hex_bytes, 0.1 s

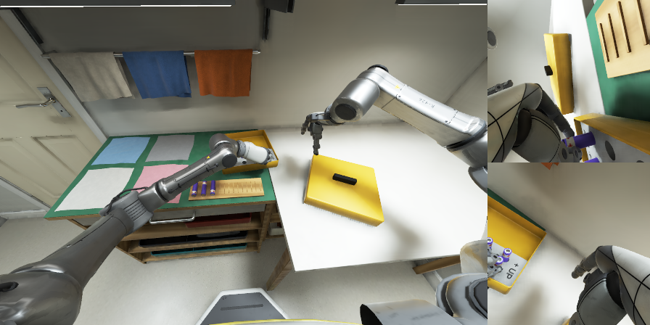R 246 386 492, 0 100 0, -6 0 100, 74, tips 9 -10 133, 17 112 134, 7 47 80, -11 44 71. L 97 493 531, 44 53 73, -86 0 52, 5, tips 16 -36 134, 17 -66 136, 7 -48 70, -11 -45 62. Base. Head -4 45. Camera 563, 0 71 70, 100 0 0

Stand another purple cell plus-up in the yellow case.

8008008008008008004A780080080080080080080080080080080080081580480E800800800FFF800800800800800800800800800800800800800800800800800
